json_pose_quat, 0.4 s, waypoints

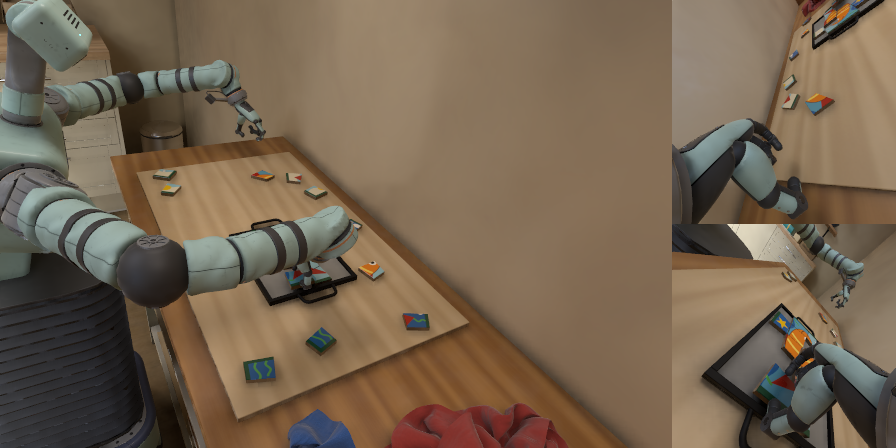R 525 -382 37, 0 0 -100, 10 100 0, 24, tips 14 14 91, 13 63 92, 5 38 53. L 653 236 76, -1 -1 -100, -62 78 0, 27, tips 13 -12 91, 13 -66 92, 6 -37 62. Base. Camera 193 -1001 627, 46 70 -54, 86 -49 10
{"right": {"position": [0.525, -0.382, 0.037], "rotation": [0.002, -0.050, -0.999, -0.001], "gripper": 0.024, "thumb": [0.014, 0.014, 0.091], "index": [0.013, 0.063, 0.092], "middle": [0.005, 0.038, 0.053]}, "left": {"position": [0.653, 0.236, 0.076], "rotation": [0.004, 0.330, -0.944, 0.002], "gripper": 0.027, "thumb": [0.013, -0.012, 0.091], "index": [0.013, -0.066, 0.092], "middle": [0.006, -0.037, 0.062]}, "base": [0.000, 0.000, 0.000]}

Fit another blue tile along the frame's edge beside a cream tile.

{"right": {"position": [0.525, -0.382, 0.027], "gripper": 0.009, "thumb": [0.014, 0.019, 0.089], "index": [0.014, 0.056, 0.089], "middle": [0.005, 0.037, 0.054]}, "left": {"rotation": [0.004, 0.330, -0.944, 0.003], "thumb": [0.012, -0.013, 0.091], "index": [0.013, -0.065, 0.092]}, "base": [0.000, 0.001, 0.001]}
